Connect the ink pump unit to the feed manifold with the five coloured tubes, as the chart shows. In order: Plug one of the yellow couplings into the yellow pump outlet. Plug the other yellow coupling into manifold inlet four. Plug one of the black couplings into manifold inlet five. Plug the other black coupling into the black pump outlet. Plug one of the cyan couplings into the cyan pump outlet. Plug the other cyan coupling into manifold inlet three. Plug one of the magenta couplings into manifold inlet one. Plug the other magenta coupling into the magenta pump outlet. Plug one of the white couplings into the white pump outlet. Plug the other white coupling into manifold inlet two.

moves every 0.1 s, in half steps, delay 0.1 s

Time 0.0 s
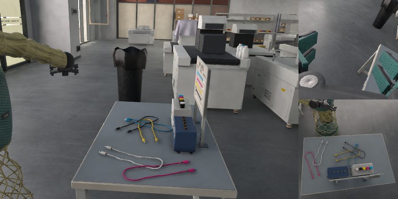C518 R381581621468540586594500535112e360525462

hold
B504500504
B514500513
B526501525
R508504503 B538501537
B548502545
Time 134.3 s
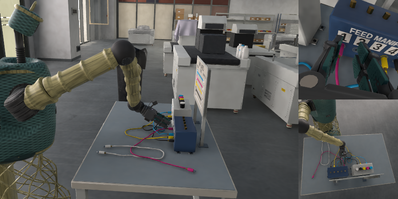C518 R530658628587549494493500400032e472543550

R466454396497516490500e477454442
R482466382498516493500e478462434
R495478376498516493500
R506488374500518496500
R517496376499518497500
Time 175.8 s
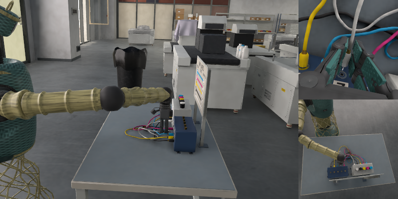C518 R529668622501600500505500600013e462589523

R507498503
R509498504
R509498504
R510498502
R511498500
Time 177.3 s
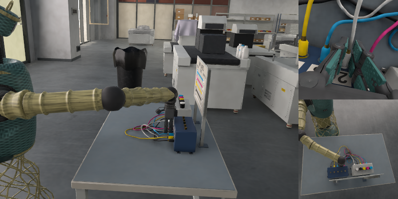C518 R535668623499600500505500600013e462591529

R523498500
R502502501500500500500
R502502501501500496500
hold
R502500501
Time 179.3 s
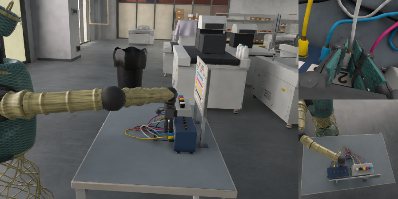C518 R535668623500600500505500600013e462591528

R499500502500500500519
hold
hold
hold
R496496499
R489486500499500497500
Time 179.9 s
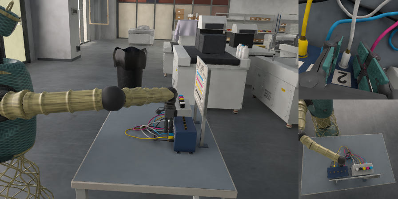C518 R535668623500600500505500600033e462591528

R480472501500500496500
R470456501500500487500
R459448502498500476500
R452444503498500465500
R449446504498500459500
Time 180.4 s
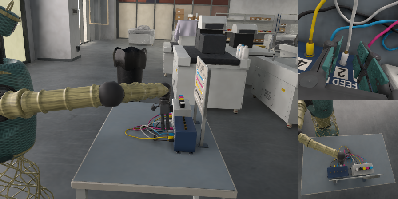C518 R529660623511599499505500600033e461583521

R447452504499500457500
R448458502497500456500
R445460503498500454500
R445458505498498454500e483452494
R443458504497500456500
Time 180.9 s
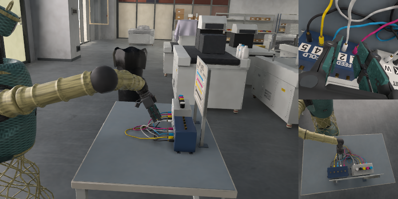C518 R515647624551586497505500600033e455564513

R446460501498500461500
R450464503499500470500
R458470504497500480500
R471478504
R482486502
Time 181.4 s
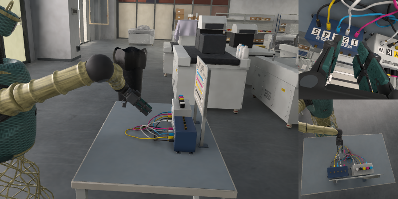C518 R501636624576564497504500600033e452554514

hold
R498498499
hold
hold
hold
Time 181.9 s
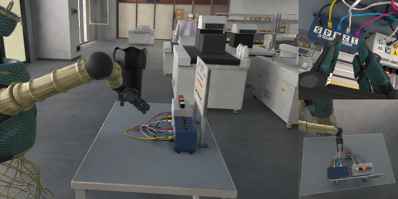C518 R499635624577564496505500600033e451552515

hold
hold
hold
hold
hold
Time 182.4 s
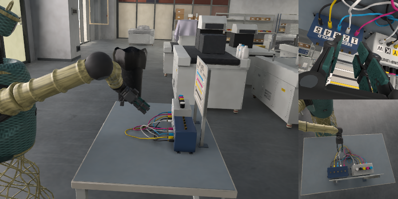C518 R499635625577564496505500600033e451552515

done
